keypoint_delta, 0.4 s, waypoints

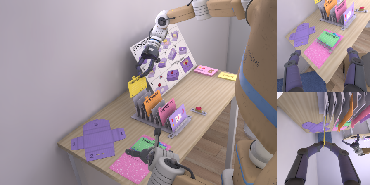R -54 632 1131, -45 57 -69, 78 -12 -61, 0, tips 0 -6 145, 0 6 145. L -34 699 698, -19 60 78, 98 21 7, 126, tips 0 75 146, 0 -74 147. Base. Camera 820, -5 54 84, 99 10 0

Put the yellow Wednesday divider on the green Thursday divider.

R505466493473466495477461487t500513493i500482490 L500500500 B500500500
